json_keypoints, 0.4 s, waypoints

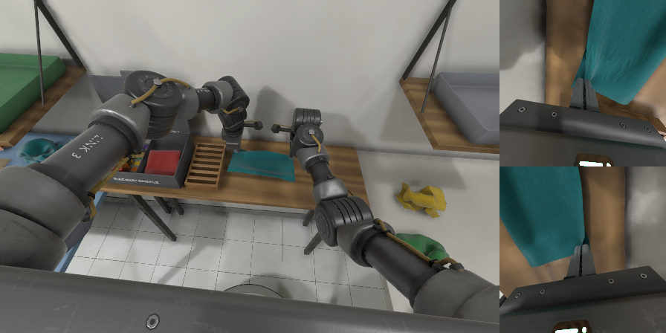R 656 -103 24, 14 4 -99, 99 0 14, 2. L 664 113 27, 14 -1 -99, -99 0 -14, 2. Base. Head 6 54. Camera 122 7 680, 58 6 -81, 10 -99 0
{"right": {"points": [639.2, -108.0, 142.5, 645.2, -103.4, 22.2, 666.7, -103.3, 25.3]}, "left": {"points": [646.6, 113.6, 145.9, 653.0, 112.8, 25.6, 674.8, 112.7, 28.8]}, "base": [0.0, 0.0, 0.000], "head": [0.100, 0.951]}

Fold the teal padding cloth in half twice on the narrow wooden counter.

{"right": {"points": [638.0, -107.9, 142.5, 640.1, -103.3, 21.5, 671.5, -103.1, 26.2]}, "left": {"points": [646.4, 113.5, 145.1, 649.9, 112.9, 24.2, 679.6, 112.8, 28.8]}, "base": [-0.7, 0.0, 0.000]}
